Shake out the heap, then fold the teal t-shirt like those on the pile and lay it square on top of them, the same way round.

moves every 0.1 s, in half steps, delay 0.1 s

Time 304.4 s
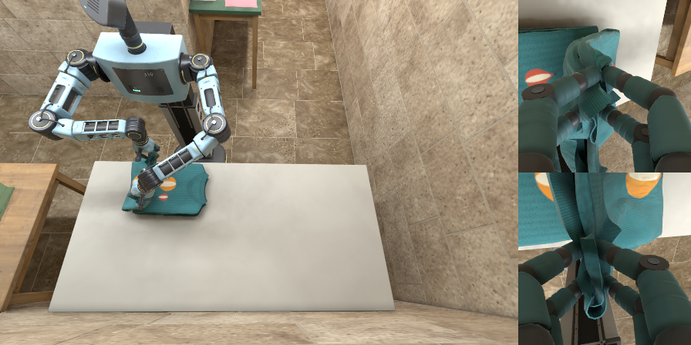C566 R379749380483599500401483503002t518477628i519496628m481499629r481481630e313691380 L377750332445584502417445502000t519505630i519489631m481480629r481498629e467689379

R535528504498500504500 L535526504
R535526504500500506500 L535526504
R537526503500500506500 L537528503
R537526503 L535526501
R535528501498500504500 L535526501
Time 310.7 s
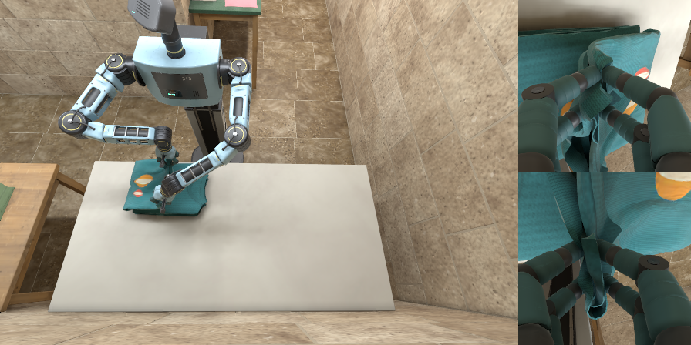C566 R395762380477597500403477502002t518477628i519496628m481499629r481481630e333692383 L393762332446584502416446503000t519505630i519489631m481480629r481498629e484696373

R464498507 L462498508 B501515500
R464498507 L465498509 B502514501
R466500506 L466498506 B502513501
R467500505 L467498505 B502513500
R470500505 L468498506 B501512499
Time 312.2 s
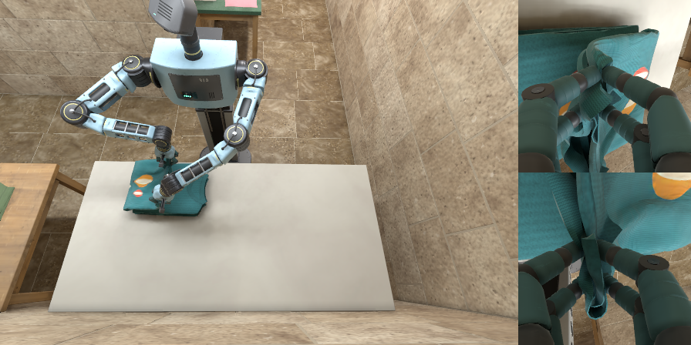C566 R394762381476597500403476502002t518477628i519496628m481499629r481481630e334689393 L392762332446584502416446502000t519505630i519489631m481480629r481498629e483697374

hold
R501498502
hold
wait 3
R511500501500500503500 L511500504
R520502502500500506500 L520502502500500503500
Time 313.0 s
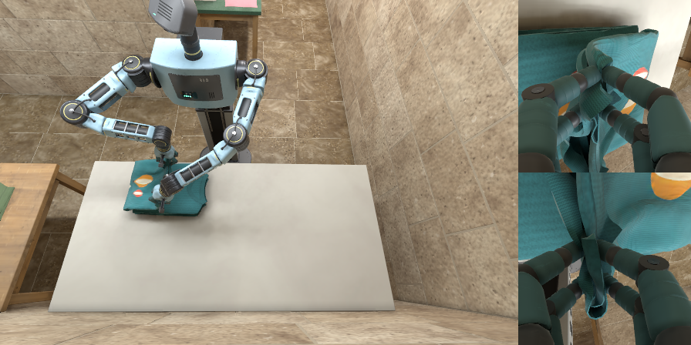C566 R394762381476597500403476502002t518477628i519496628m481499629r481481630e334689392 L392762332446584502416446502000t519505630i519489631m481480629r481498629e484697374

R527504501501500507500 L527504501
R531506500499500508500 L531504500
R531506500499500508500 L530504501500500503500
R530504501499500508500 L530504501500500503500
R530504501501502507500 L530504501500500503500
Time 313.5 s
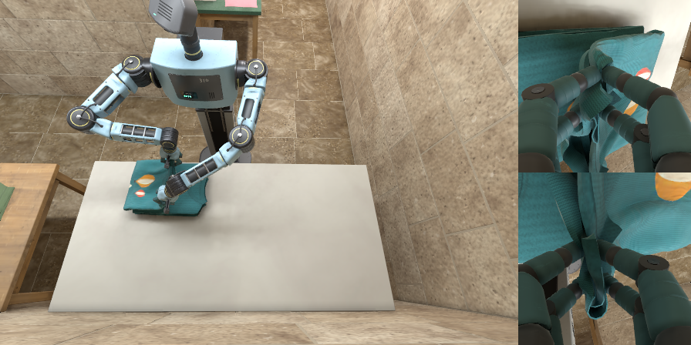C566 R399763380471596500404471502002t518478628i519496628m481499629r481482630e342691386 L397763332444583501417444502000t519505630i519489631m481480629r481498629e490698372

R528504499501502507500 L530504501500500503500
R528506499499500508500 L530504501500500503500
R528506499499500508500i500458446 L530506501
R527508501 L527508501500500503500
R524512500500500506500 L524512500
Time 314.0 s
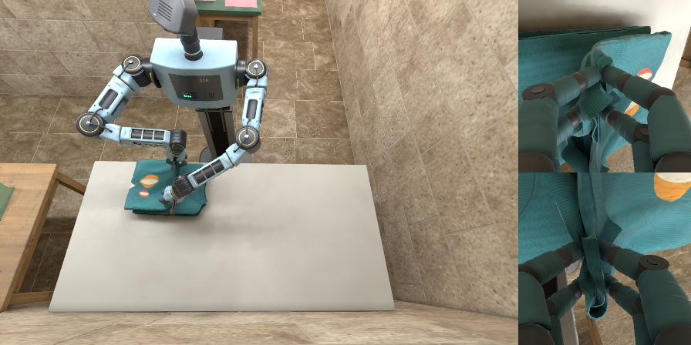C566 R404765380466594501406466503002t518478628i519496628m481499629r481482630e350694381 L403765331443582501418443502000t519505630i519489631m481480629r481498629e496699372

R523516502500500506500m500456444 L520514502
R520518502499500508500 L520516502
R520516502499500508500 L520516502501502502500
R520516502499500508500 L520516502
R521516500499500508500 L521516500500500503500
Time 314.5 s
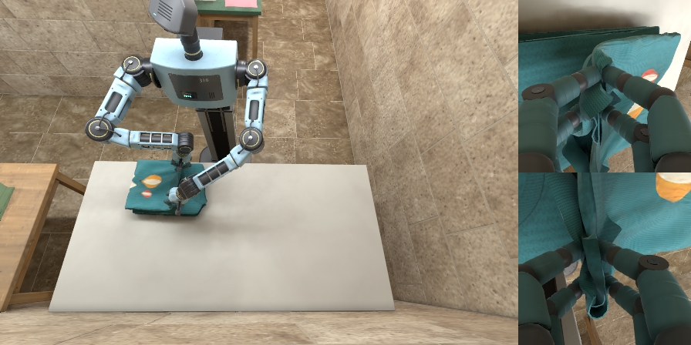C566 R408768379461592501408461503002t518478628i519496628m481499630r481482630e357696378 L406768331442582502418442503000t519505630i519489631m481480629r481498629e499701372

R521518500 L520518502
R523518502500500506500 L520518502
R520516502500500506500 L518516503
R513510502500500506500 L515510503
hold
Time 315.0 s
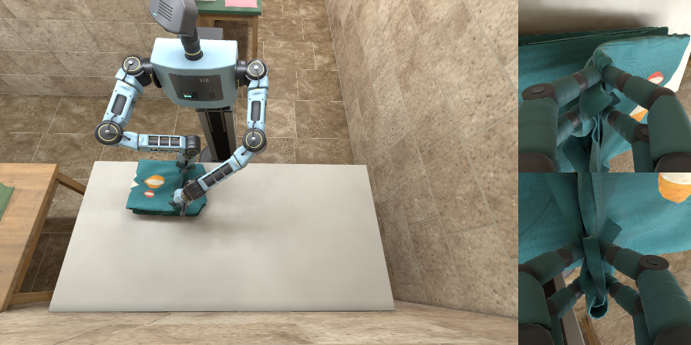C566 R412772379457590501410457503002t518478628i519496629m481499630r481482630e363699377 L410772331441581502419441502000t519505630i519489631m481480629r481498629e502703373

hold
hold
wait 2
R503500503
R504500502 L503498503
hold
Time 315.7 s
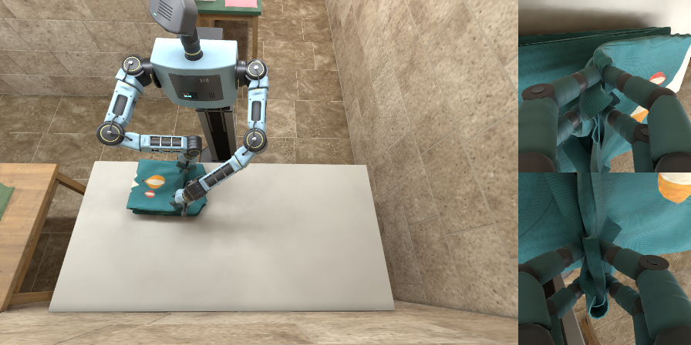C566 R412772379456590501410456503002t518478628i519496629m481499630r481482630e364699377 L411772331442581502419442502000t519505630i519489631m481480629r481498629e502703373

hold
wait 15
R507504502 L507504502
R510510502500500503500 L513510502
R515514503 L517514501
R517516501 L517516501
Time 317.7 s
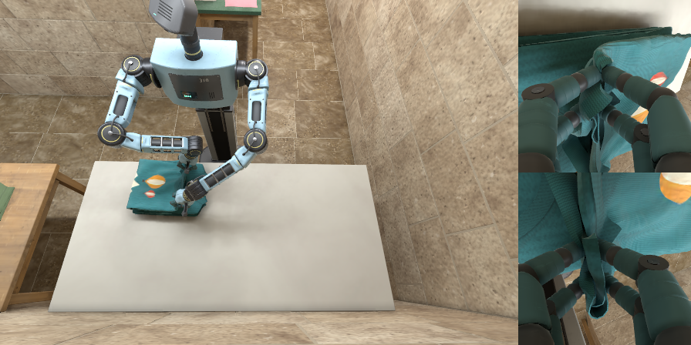C566 R413773379456590501410456503002t518478628i519496629m481499630r481482630e366700376 L412773331442581502419442502000t519505630i519489631m481480629r481498629e503704373

R518516503500500503500 L517516501
R517516501 L517516501
R517516501500500503500 L517514501
R517516501i500458445 L517514501
R515516503500500503500 L517516501
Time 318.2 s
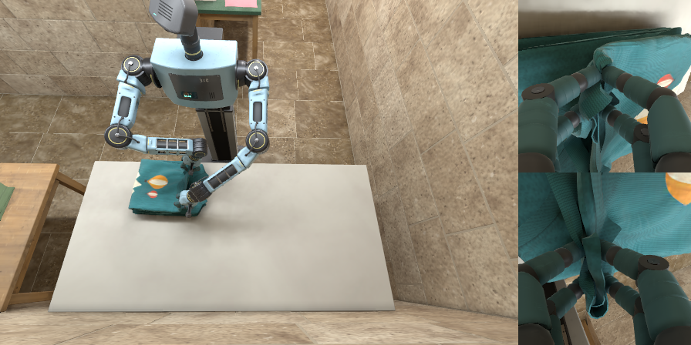C566 R417776379454589501411454503002t518478628i519496629m481500630r481482630e371703376 L415776331441581501419441502000t519505630i519489631m481480629r481498629e505706374

R515516503 L517516501501500502500
R515516503 L515516503
R514516501 L514516501
R514518501500500503500 L514518501
R513518502 L513518502
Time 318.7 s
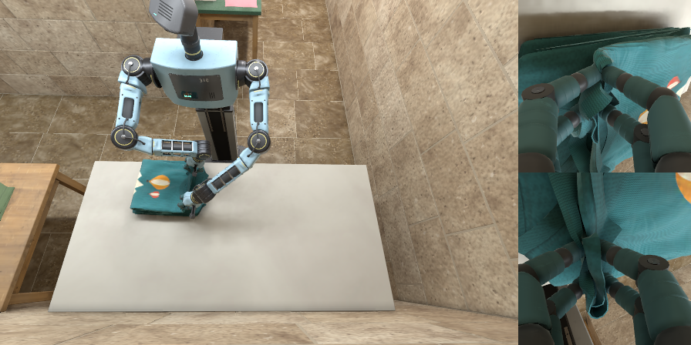C566 R420780379453588502412453503002t518478628i519496629m481500630r481482630e375705376 L418780330441581502419441502000t519505630i519489631m481480629r481498629e506708375

R513518502 L513518502
R513516502498500501500 L513516502
R510512502 L510512502
hold
hold
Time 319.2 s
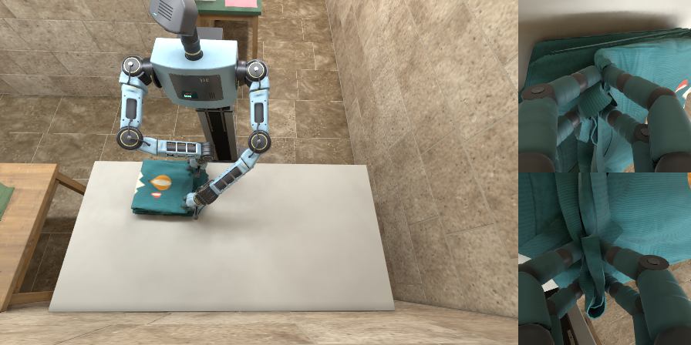C566 R422783379451587501413451503002t518478628i519496629m481500630r481482630e378707377 L420783330441581502419441502000t519505630i519489631m481480629r481498629e506710376

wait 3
Rt500535480i500459449m500457447r500550455 L501498502t500465470i500549449m500547463r500460451
R501498502502500499500t500524490i500473474m500470472r500538476 L501496502t500479484i500537471m500536480r500473474
Rt500503500i500504496m500502495r500507496 Lt500506498i500505495m500510498r500505497
R501498502t500490502i500535502m500532501r500486501 L501496502t500523501i500483500m500492502r500530502
R501496502t500487503i500539502m500535501r500482502 L501496502t500525502i500478501m500488502r500532502
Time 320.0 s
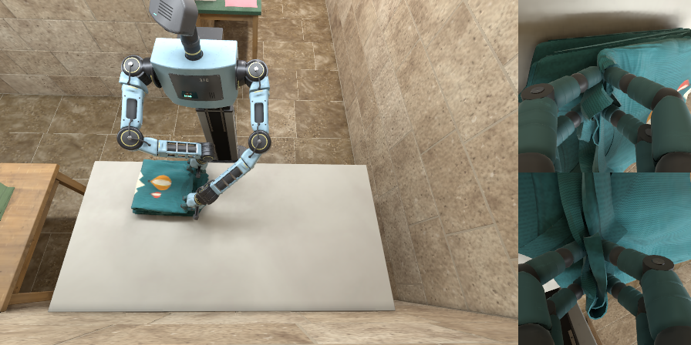C566 R422783379452588502412452503012t518477629i519505628m481507629r481482629e378707377 L420783330441581502419441502008t519513629i519489629m481482629r481507629e506710376

R501496502500500497500t500488502i500538501m500533501r500482502 L500494503t500520502m500486503r500529502
Rt500496501i500516500m500514500r500492501 L500494503497502500500t500506501i500491501m500494501r500511501
R500496503i500502500m500502500r500498500 L500494503r500502500
R500496503t500502500i500496501m500497501r500503500 Lt500498500m500501500r500498500
R501496502499500498500t500509498i500485498m500485498r500515497 L503494503500500500500t500494498i500509498m500510498r500491498
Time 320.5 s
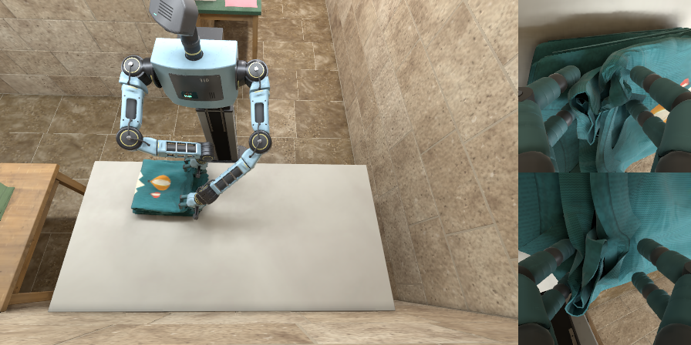C566 R422783379453588502412453502053t518467631i519535630m481534631r481466631e377706376 L420783330441581502419441503043t519530631i519470631m481470631r481531631e507709376

R501496502t500517496i500475495m500475494r500526493 Lt500499500i500501500m500501500r500498500
R501496502500500497500r500522494 L501494502
Rt500509499i500489498m500489498r500511498
R501496502500500497500i500498501m500498501r500502501 L501496502499500498500
R508496501500500494500t500501501i500502502m500502502r500499502 L508496503499500496500
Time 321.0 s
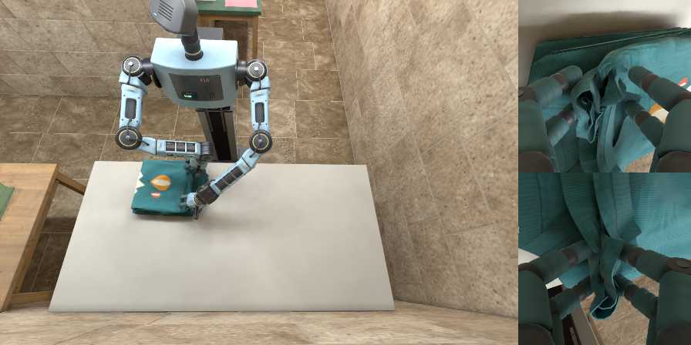C566 R423782379454589502411454502014t518483628i519514627m481513627r481488627e376706376 L421782330441581502419441503041t519529631i519472631m481472631r481528631e507709375

R517498501499500493500t500500501i500503502m500502502r500498502 L518498503i500499500r500501500
R523500502499500490500t500499502i500503502m500502502r500498502 L524498503499500493500
R525500502499500490500m500502502r500498502 L525500502499500493500
R525500502501500489500i500502501 L525498502501500492500
R525500502501500489500 L527500501501500492500
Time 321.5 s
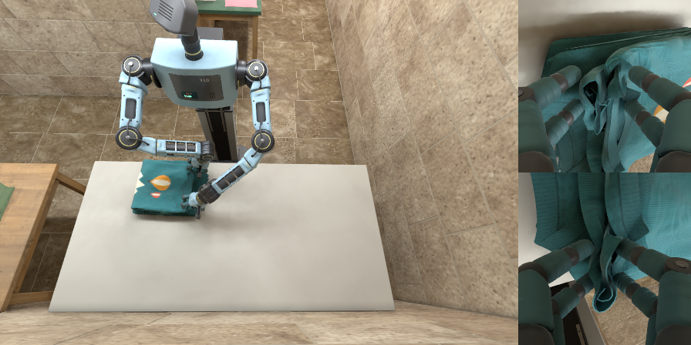C566 R427782379460592502408460502019t518483630i519517630m481517630r481485630e377706376 L425782330445583501417445503042t519529631i519471631m481472631r481529631e510707375

R525500502500500487500t500501500 L527500501
R525500502498500489500t500488501i500512501m500513501r500486501 L525500502499500493500
R525500502498500489500t500484501i500515501m500516501r500482501 L525500502499500493500
R527500501499500490500 L525498502501500492500
R527500501499500490500r500492500 L527500503501500492500
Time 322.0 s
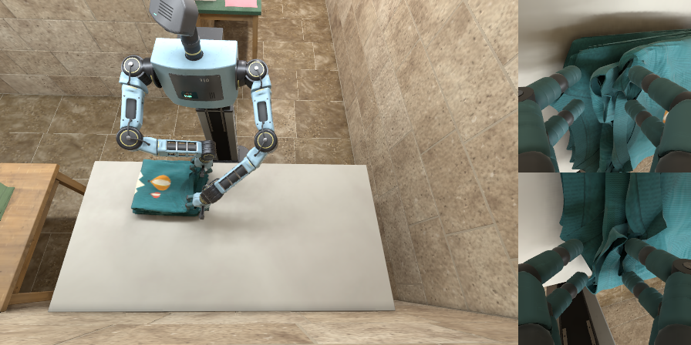C566 R432782379467595501406467503045t518469632i519530631m481530631r481470631e378707377 L430782330449586501414449503042t519529631i519471631m481472631r481529631e513705375

R527500501499500490500 L527498503501500492500
R525500502499500490500 L527500501499500493500
R525500502499500490500 L527498501499500493500
R525500502 L527500501499500493500
R527500501499500493500 L527500503501500492500
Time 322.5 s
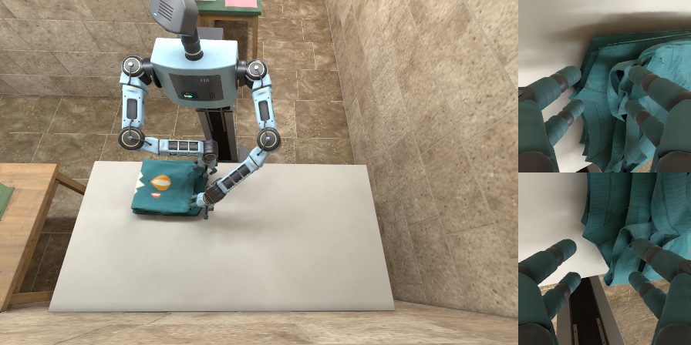C566 R438783378473596501404473503049t518467631i519532631m481533631r481467631e379707377 L436782330454589501411454503042t519529631i519471631m481472631r481529631e516703375

R527500501501500492500 L528500502499500490500
R527500501499500490500 L528500502499500490500
R527500501499500490500 L527498501499500490500
R525500502498500491500 L525498502501500492500
R525500502499500493500 L525500502501500492500
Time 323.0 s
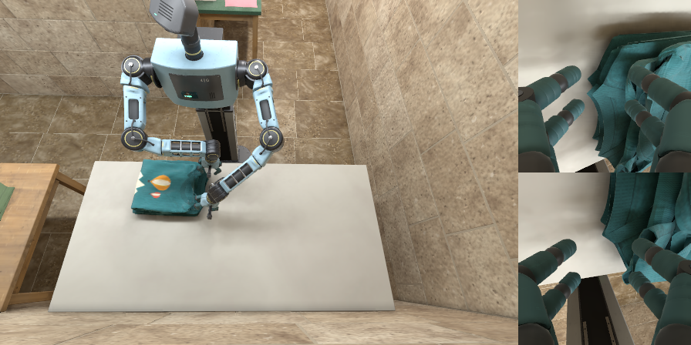C566 R444783378479598501402479503049t518467631i519532631m481533631r481467631e382708377 L442782330460591501409460503042t519529631i519471631m481472631r481529631e518701374

R525498502501500492500 L525498502501500492500
R521484500501500492500 L521482500501500492500
R517468501501498492500 L517466501499500490500
R511454501498500491500 L511452501499500490500
R510448502499500493500 L508448503499500490500
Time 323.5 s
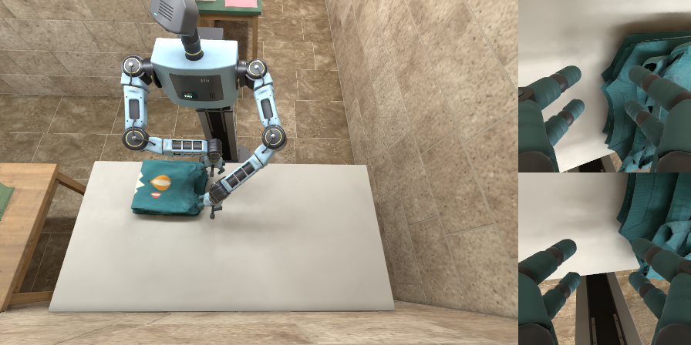C566 R448779378485599501401485502049t518467631i519532631m481533631r481467631e382707376 L446779329465594501406465503042t519529631i519471631m481472631r481529631e520698374

R507448502499500493500 L510446502499500490500
R510448502499500493500 L510448502499502490500
R510448502499500493500 L510448502501502489500
R510450502499500493500 L510450502501500489500e500462494
R507464502500500494500 L505462503
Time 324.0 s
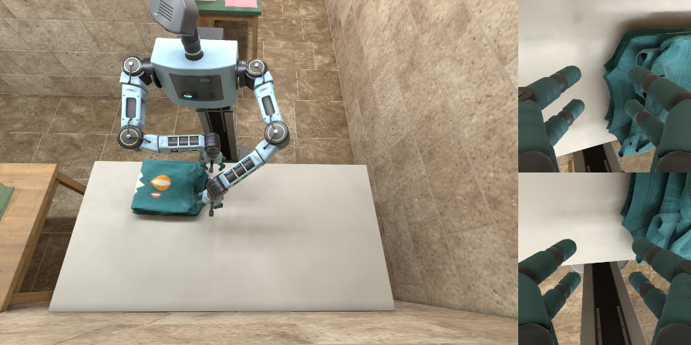C566 R451768378490599500401490503049t518467631i519532631m481533631r481467631e380703375 L449768329472596501404472504042t519529631i519471631m481472631r481529631e522691373

L503480503
L500492503500500497500
hold
hold
hold
hold
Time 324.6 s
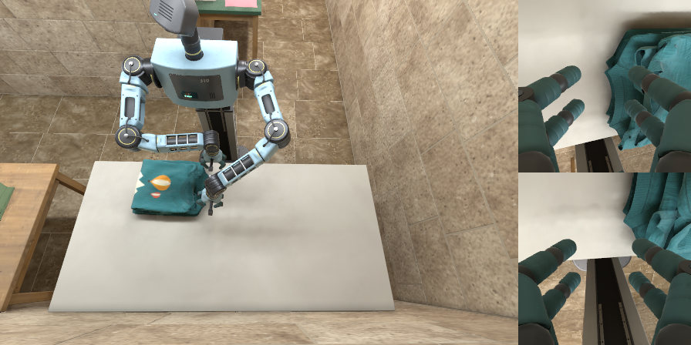C566 R451766378491600501400491503049t518467631i519532631m481533631r481467631e380702375 L449766329474597501403474503042t519529631i519471631m481472631r481529631e522688372

hold
R497500503 L497500503
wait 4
R476478494494500500500t500489500i500512500m500512500r500488500 L502480506493500498500t500512500i500488500m500488500r500512500
R454458484489500499500t500477500i500524500m500524500r500476500 L505460506488498495500t500524500i500476500m500476500r500524500
R435442477483500499500t500470500i500531500m500531500r500469500 L507444508485498492500t500533500i500467500m500466500r500533500
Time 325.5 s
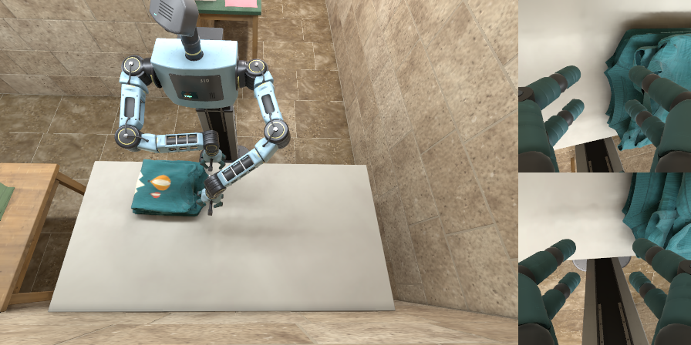C566 R449765377491600499400491503061t518461632i519538631m481538632r481461632e377701374 L449764330475597499403475504054t519536632i519465631m481466631r481534631e523686373

R428436475482498497500r500477499 L508438509485498492500t500525499i500473499m500472499r500527499
R427436473482498497500 L506438510485498492500m500483499r500517499
R427436473482500497500 L508438509482498492500i500493499
R428436472482500500500 L509440508482498492500
R428434472482500500500 L509438508482498492500
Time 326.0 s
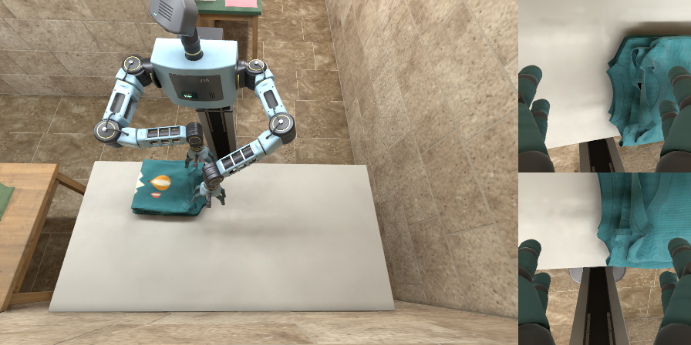C566 R435752371494599486400495503112t518434632i519566631m481566631r481435631e361692376 L451752331480597487402481505112t519565631i519435631m481434631r481566631e527678374

R430436473482500500500 L508438509484498490500
R430436473482500500500 L508438509484498490500
R428436475482500500500 L508440509484498490500
R427436473482498497500 L508440509484498493500
R428436472482500497500 L509438508484498493500
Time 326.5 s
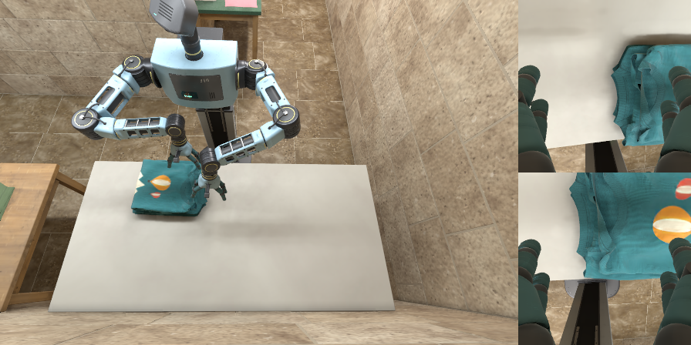C566 R420738365495596473400496503112t518434632i519566631m481566631r481434631e345684383 L453740332487596475401488505112t519565631i519434631m481434631r481567631e529670375

R430436473482500497500 L509438508482498492500
R430436473482500500500 L509438508482498492500e501458510
R430436473482500500500 L509440508484496490500
R430436473482500500500 L508440509484496490500
R430436473480500498500 L508440509484498490500
